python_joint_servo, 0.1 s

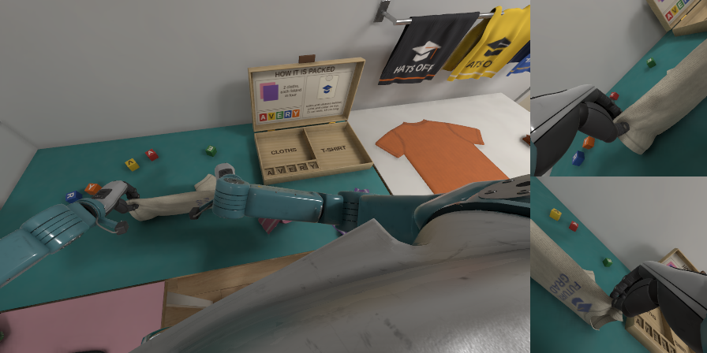R joints 28 16 -59 110 -16 -94 69, 444 -69 902, 17 -3 -99, 96 -22 17, 0, tips 12 45 122, 21 55 125, 5 57 126. L joints 57 51 -82 103 22 -41 58, 518 196 894, 17 -5 -98, -93 32 -17, 1, tips 18 -40 123, 20 -57 125, 4 -55 124. Torso joints 381. Base. Head -26 56. Camera 109 -32 1425, 50 -25 -83, -44 -90 0
right.servo_j([0.495, 0.271, -1.029, 1.926, -0.274, -1.634, 1.210])
right.gripper.move(0.000)
right.move_thumb(0.012, 0.045, 0.122)
right.move_index(0.021, 0.055, 0.125)
right.move_middle(0.005, 0.057, 0.126)
left.servo_j([0.986, 0.883, -1.424, 1.798, 0.378, -0.722, 1.013])
left.gripper.move(0.001)
left.move_thumb(0.018, -0.040, 0.123)
left.move_index(0.020, -0.057, 0.125)
left.move_middle(0.004, -0.055, 0.124)
torso.move(0.381)
base.move(0.000, 0.000, 0.000)
head.move(-0.460, 0.972)

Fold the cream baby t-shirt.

right.servo_j([0.447, 0.272, -1.064, 1.922, -0.325, -1.619, 1.248])
right.move_thumb(0.021, 0.078, 0.103)
right.move_index(0.019, 0.030, 0.111)
right.move_middle(0.005, 0.042, 0.118)
left.servo_j([0.942, 0.907, -1.442, 1.818, 0.298, -0.700, 1.073])
left.gripper.move(0.000)
left.move_thumb(0.017, -0.053, 0.118)
left.move_index(0.020, -0.046, 0.121)
left.move_middle(0.004, -0.052, 0.123)
head.move(-0.458, 0.973)
